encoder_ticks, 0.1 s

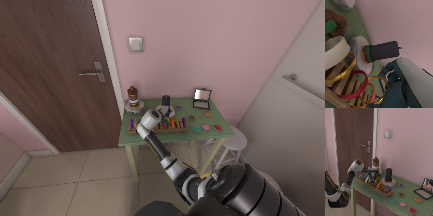R joints 16 13 96 -42 -84 23, 458 -461 96, -22 -58 -79, 78 -58 21, 42, tips 15 8 125, 15 86 125, 6 44 67, -10 40 60, -21 40 54. Torso joints 302. Head -41 38. Camera 90 -61 650, 55 -52 -66, -66 -75 4
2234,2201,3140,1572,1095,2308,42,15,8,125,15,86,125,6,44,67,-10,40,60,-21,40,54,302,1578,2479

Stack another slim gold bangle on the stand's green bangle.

2241,2253,3222,1690,1034,2329,27,16,17,125,16,77,125,6,44,65,-10,41,57,-21,41,53,302,1578,2479
